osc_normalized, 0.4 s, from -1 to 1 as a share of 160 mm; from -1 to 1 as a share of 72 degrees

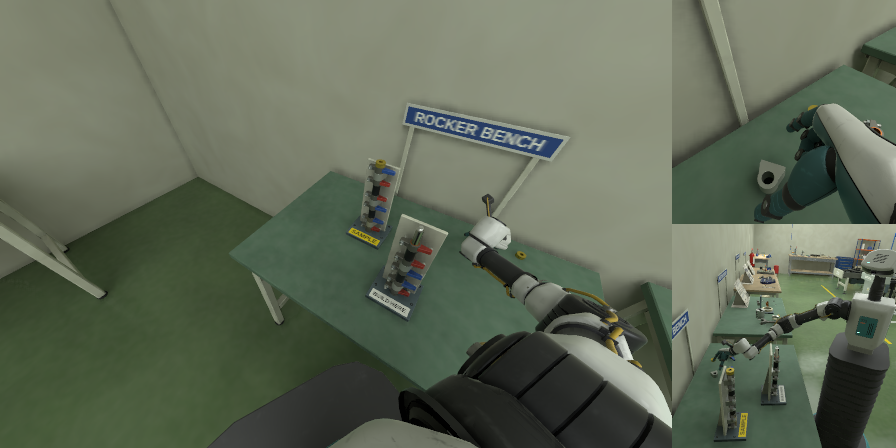R 329 -781 88, 50 -28 -82, -48 -88 0, 66, tips 15 -9 124, 15 102 125, 7 43 74, -10 40 66, -22 39 60. Base. Head -26 44. Camera 83 -43 703, 62 -32 -72, -44 -90 1

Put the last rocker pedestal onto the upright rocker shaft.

[0.015, -0.009, -0.075, 0.000, 0.000, 0.000, 0.06, 0.000, 0.096, 0.003, -0.001, -0.097, 0.005, 0.000, 0.000, 0.000, 0.000, 0.000, 0.000, 0.000, 0.000, 0.000, 0.000, 0.000, 0.000, 0.000, 0.000]
